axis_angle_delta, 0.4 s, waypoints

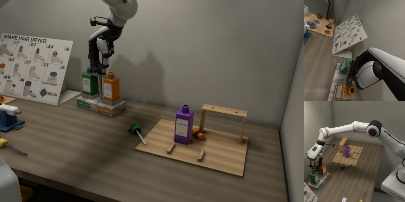R 697 371 1000, -1 0 -100, 9 100 0, 19, tips 20 45 176, 34 85 178, 9 85 178, -14 57 87, -30 57 79. Base. Camera 61 -552 1306, 67 65 -37, 71 -71 4

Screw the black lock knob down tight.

position: -0.1 0.0 0.1; rotation: 0.00 -0.01 -1.00 31.0; gripper: 0.4; thumb: 0.2 1.0 -0.2; index: -0.1 -0.6 -0.2; middle: 0.0 -0.4 -0.1; ring: -0.1 0.2 -0.6; little: 0.0 0.2 -0.5
base: 0.0 0.0 0.0
